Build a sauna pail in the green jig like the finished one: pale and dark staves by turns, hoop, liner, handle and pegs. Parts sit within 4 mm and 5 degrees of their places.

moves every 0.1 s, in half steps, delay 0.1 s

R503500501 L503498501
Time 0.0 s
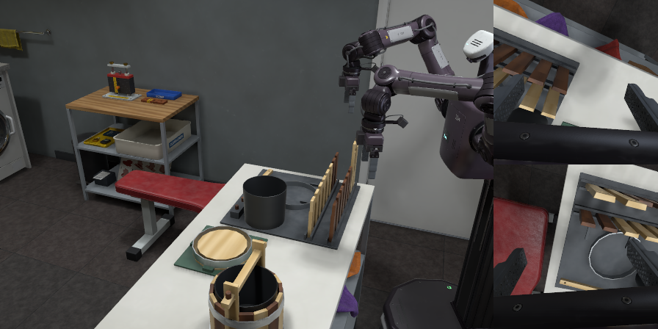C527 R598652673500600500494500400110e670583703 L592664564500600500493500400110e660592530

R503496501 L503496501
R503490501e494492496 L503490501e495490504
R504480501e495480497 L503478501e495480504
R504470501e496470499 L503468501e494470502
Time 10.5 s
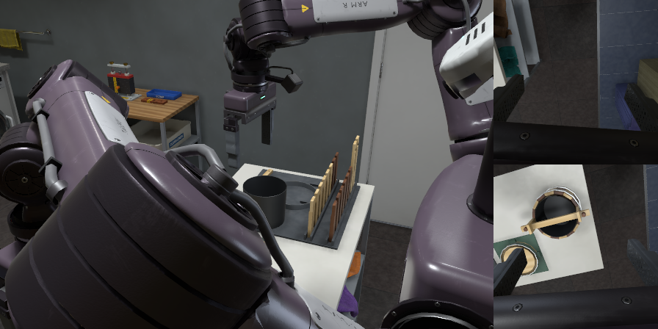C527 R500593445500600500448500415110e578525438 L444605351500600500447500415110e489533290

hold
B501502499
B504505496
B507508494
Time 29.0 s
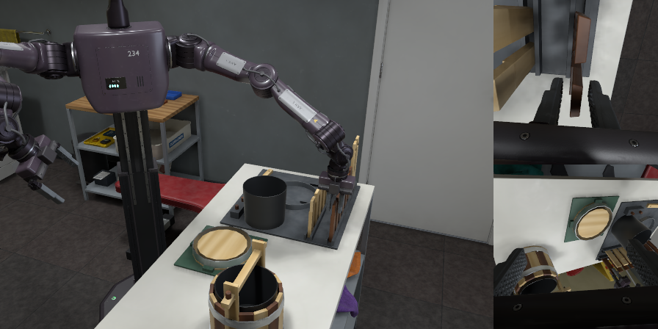C527 R382642508547583532507461592110e309564553 L571707572500600500592500462027e512606612

hold
hold
hold
hold
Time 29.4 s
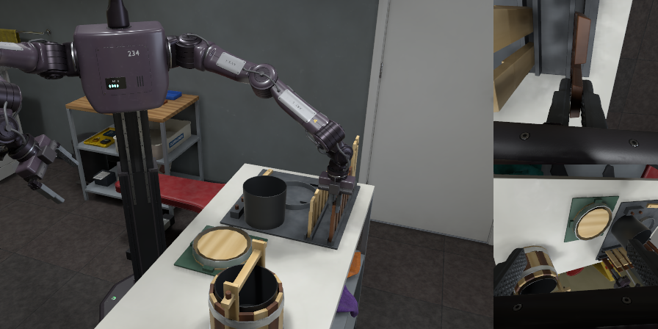C527 R382642508547583532507461592110e309564553 L571707572500600500592500462009e512606612

hold
hold
L495476504
L493456504
L488444502
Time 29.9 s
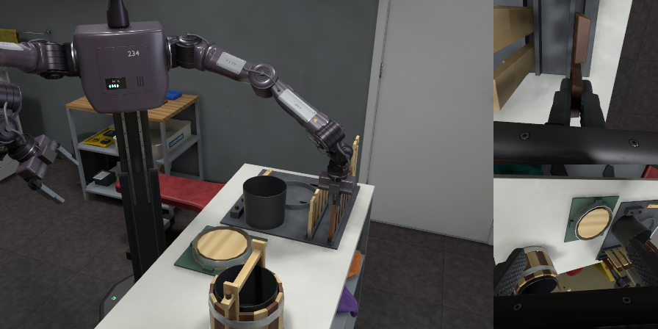C527 R382642508547583532507460592110e309564553 L571706572500600500592500462009e513604613

L474442498
L437448487501504502500
L401458476500510500500
L382466467500514500500
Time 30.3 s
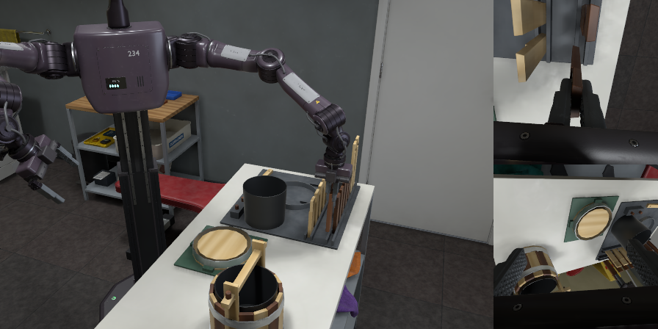C527 R382642508547583532507461592110e309564553 L564694570500600500592500461009e519594622

L372474462499514503500
Re507502496 L370480463501512502500e499488498
L368484470500512500500e498488488
L367484481500514500500e496490489
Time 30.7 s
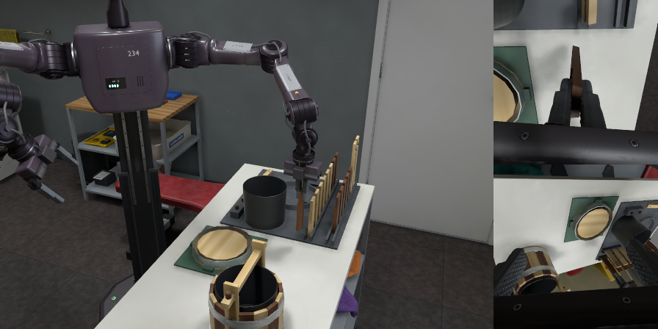C527 R382642508547583532507461592110e309565553 L538689563500600500588500452009e521589629

L367484491501514502500
L368484503501514502500
L368484514501514502500
L370486526501514502500
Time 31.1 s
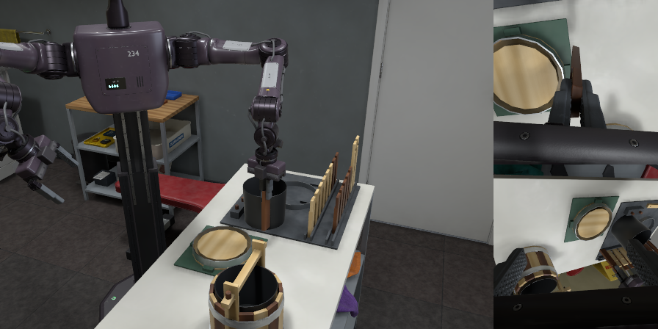C527 R382642508547583532507461592110e309565553 L509685560500600500582500443009e521588628

L372486534500512500500e495494478
L372488540500512500500e492494469
L377494541501512502500e487504460
L389508539501512502500e482510451
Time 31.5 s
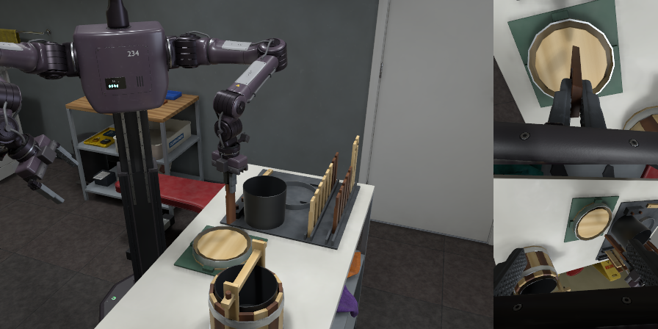C527 R382642508547582532507460592110e309564553 L477683568500600500575500434009e519588622

L408524533500510500500e479516448
L442544521500506500500e479522456
L475558508
L495552504
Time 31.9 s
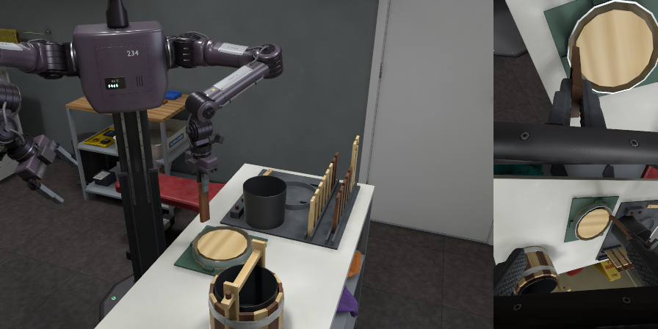C527 R381642508547582532507460592110e309564553 L460690573500600500571500430009e515592613

L501538504
L501518502
hold
hold
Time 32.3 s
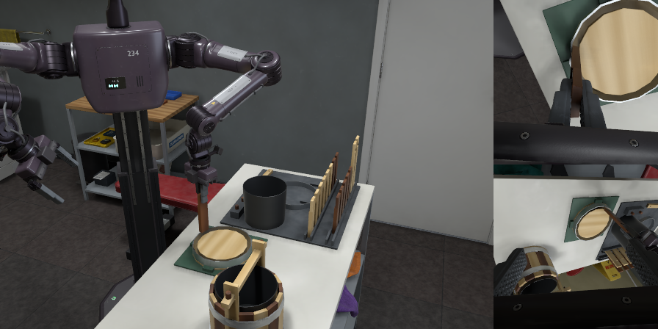C527 R382642508547583532507461592110e309564553 L460697573500600500571500430009e514595612

hold
hold
hold
hold
L501498504
